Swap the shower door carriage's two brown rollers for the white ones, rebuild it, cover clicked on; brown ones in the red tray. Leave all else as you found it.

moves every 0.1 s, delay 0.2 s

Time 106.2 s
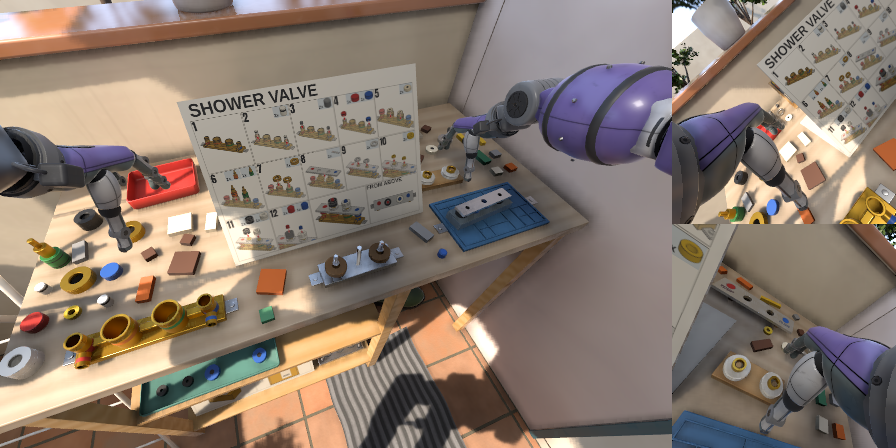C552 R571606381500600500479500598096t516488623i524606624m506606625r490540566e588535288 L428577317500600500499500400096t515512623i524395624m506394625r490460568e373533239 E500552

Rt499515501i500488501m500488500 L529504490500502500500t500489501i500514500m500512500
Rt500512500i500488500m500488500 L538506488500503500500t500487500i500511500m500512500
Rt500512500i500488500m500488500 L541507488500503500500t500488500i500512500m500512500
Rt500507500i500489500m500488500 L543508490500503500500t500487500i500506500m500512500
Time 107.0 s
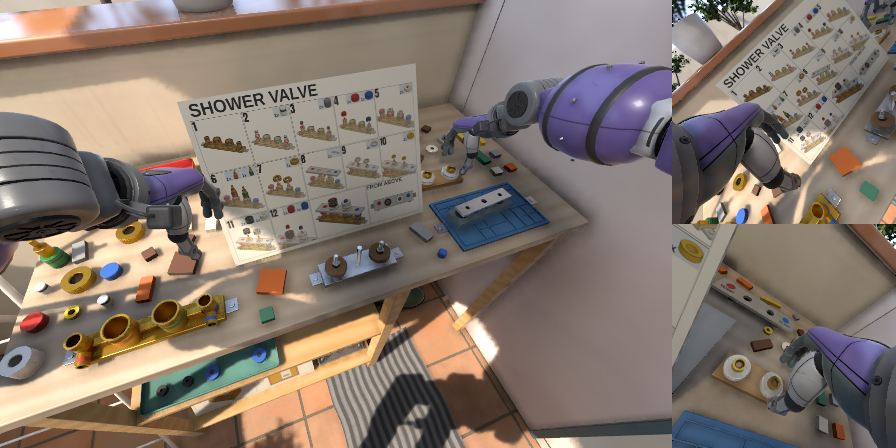C552 R571606381500600500479500598055t515512624i523583626m506582625r490540566e588535288 L455582310500600500492500400057t515489624i524418625m506417625r490459566e385552261 E500552

Rt500503500i500495500m500495500r500500499 L543514505500504500500t500499500i500501500m500501500r500501500e537522532
Rt500501500i500497500m500498500r501500500 L542514505500503500500i500499500e537520527
R500500500t500504500m500498500 L543514505500503500500r500500501e538518525
Rt500499500m500501500r500500501 L543514506500503500500e538515521
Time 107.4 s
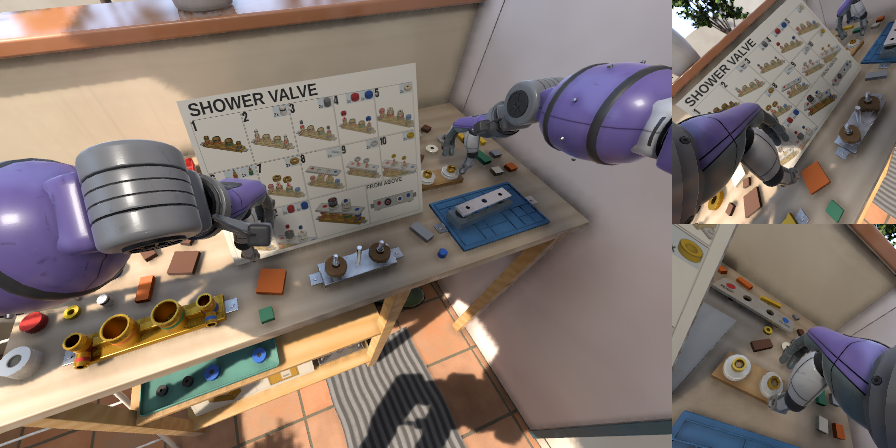C552 R571606381500600500479500598050t515515624i524580626m506579625r490540566e588534288 L474587311500600500487500401045t516482624i523423625m506421625r490460565e401561275 E500552

L541516506500503500500i500499500e536514517
Rt500498500m500501500 L539519505500503500500e533513512
L530522504e524513506
L517524502501502499500
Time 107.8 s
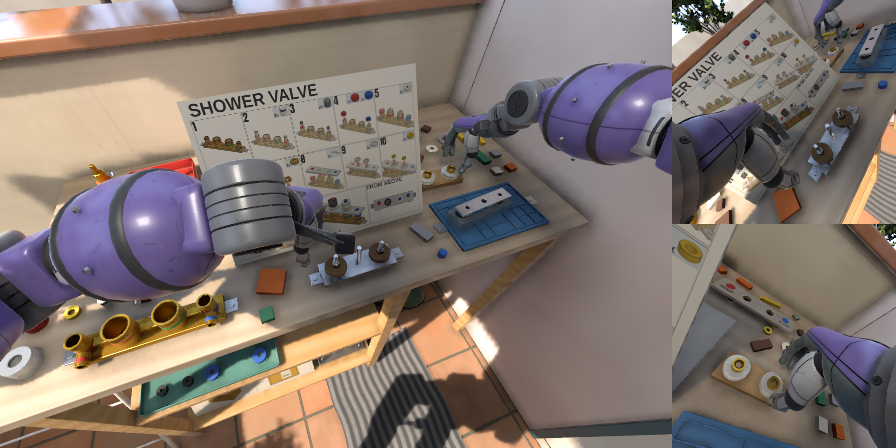C552 R571606381500600499479500598049t515515624i524579626m506580625r490540566e588535288 L494596313499600500483499402052t515487624i524420625m506419625r490460566e417567282 E500552

R500500500 L506524500
L501524500
L500522500500500500500
L500521500
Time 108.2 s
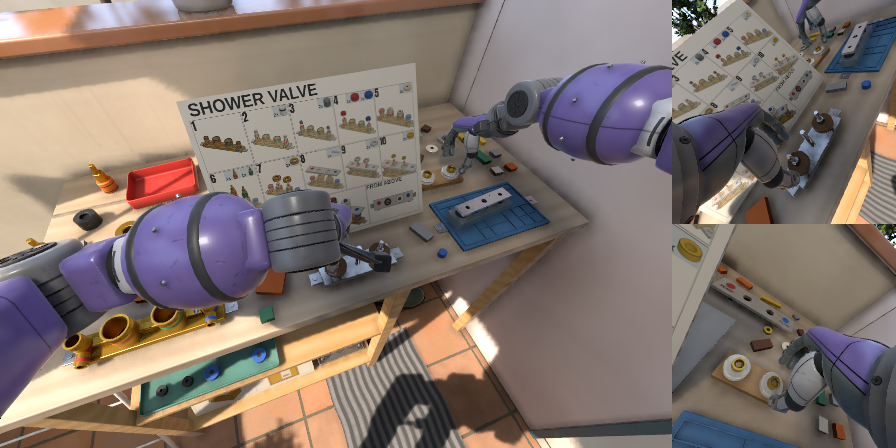C552 R571606381500600500479500598050t515515624i524579626m506580625r490540566e588535288 L499604314500600500481500402052t515487624i524420625m506419625r490460566e420572281 E500552

L499516500
hold
L500501500
hold
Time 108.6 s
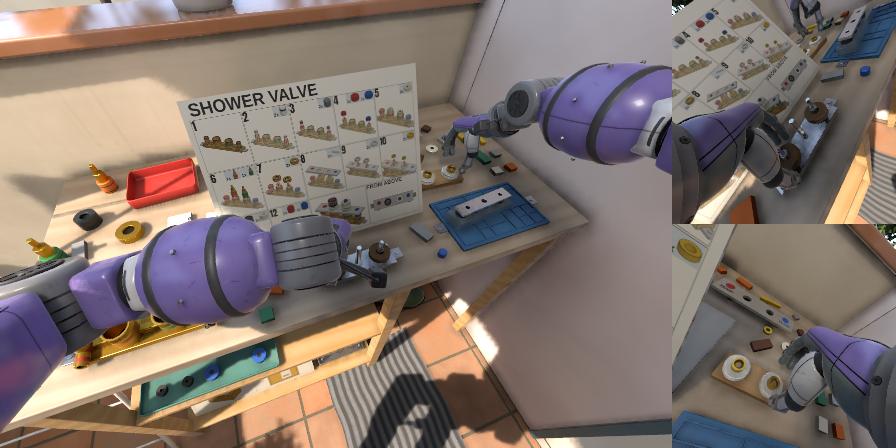C552 R571606381500600499479500598050t515515624i524579626m506580625r490540566e588535288 L499612314500600500481500402052t515487624i524420625m506419625r490460566e420574278 E500552

hold
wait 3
Lt500495500i500505500m500505500
hold
Lt500495500i500505500m500505500
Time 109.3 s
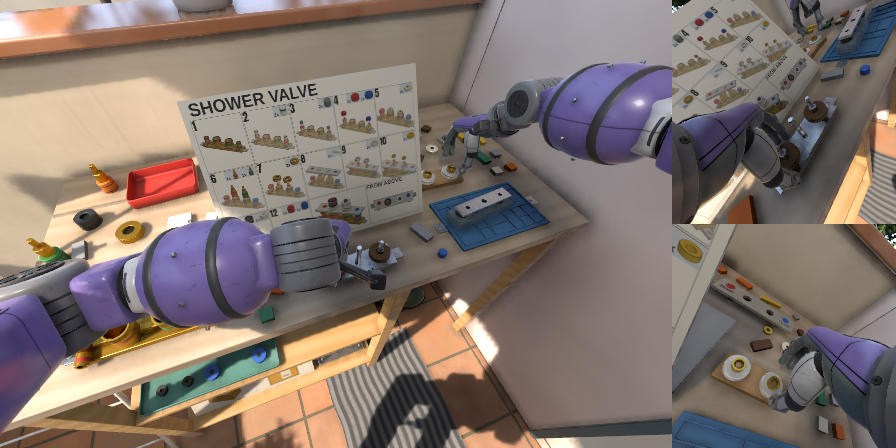C552 R571606381500600499479500598050t515515624i524579626m506580625r490540566e588535288 L499612314500600500481500402051t515486624i524421625m506420625r490460566e420574278 E500552

Lt500496500i500505500m500505500
Lt500496500i500505500m500505500
Lt500496500i500505500m500505500
Lt500501500i500505500m500505500
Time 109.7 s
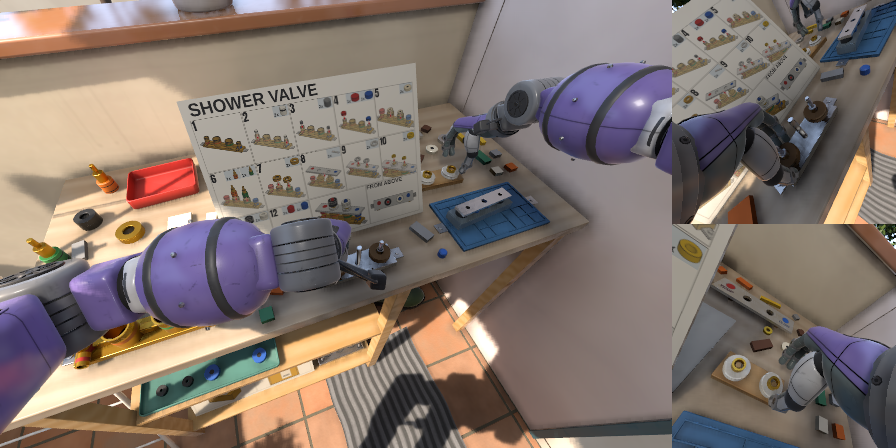C552 R571606381500600500479500598050t515515624i524579626m506580625r490540566e588535288 L499612314500600500481500402039t515481624i524427625m506427625r490460566e420574278 E500552

Lt500495499i500502499m500502499
Lt501488498i499505499m500505498r500500497
Lt501481496i499507498m500507497
Lr500500497
L499500501i499509498m500509497r500500497
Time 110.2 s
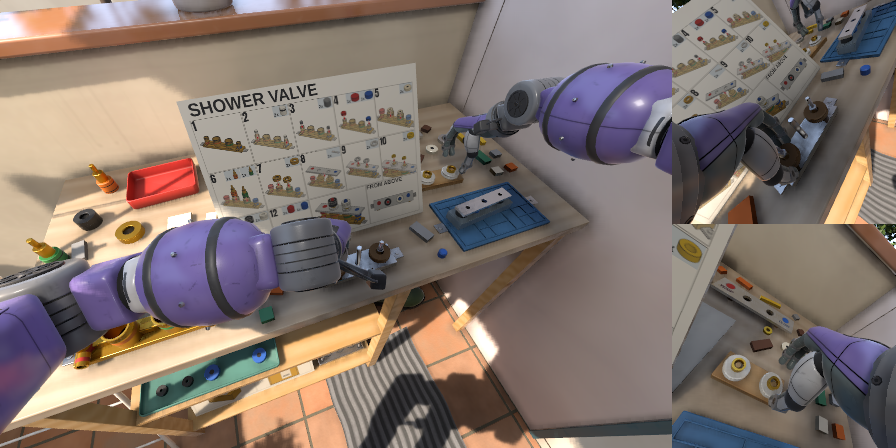C552 R571606381500600499479500598050t515515624i524579626m506580625r490540566e588535288 L499612314500600500481500402036t515479624i524429625m506429625r490460565e420574278 E500552

L499495501
L500485500r500500497
L500478500t501483496r500499497e501490509
L500475500e501488510
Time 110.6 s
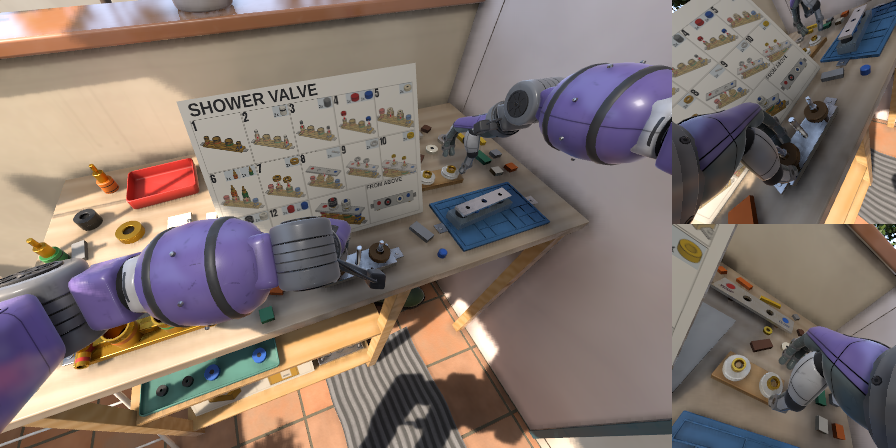C552 R571606381500600499479500598050t515515624i524579626m506580625r490540566e588535288 L499611314500600500481500402035t515479624i524429625m506429625r490460561e420573279 E500552

L496475500r500499497e499489507
L491475499e495490505
L479479497500499500500e483489498
L463484495500498500500r500499499e466488487
